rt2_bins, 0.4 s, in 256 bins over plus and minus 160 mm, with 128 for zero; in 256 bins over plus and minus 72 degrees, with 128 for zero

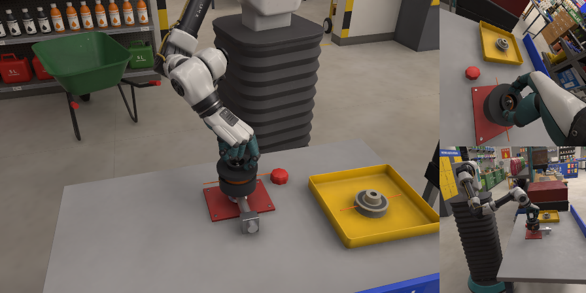R 479 -346 126, 0 0 -100, 76 65 0, 41, tips 15 18 124, 23 74 125, 6 74 125, -10 43 56, -22 42 51. Base. Camera 1110 -629 638, -77 29 -56, 38 93 -3

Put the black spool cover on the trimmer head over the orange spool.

0 130 128 122 128 128 128 186 128 128 128 128 128 128 128 128 128 128 128 128 128 128 128 128 128 128
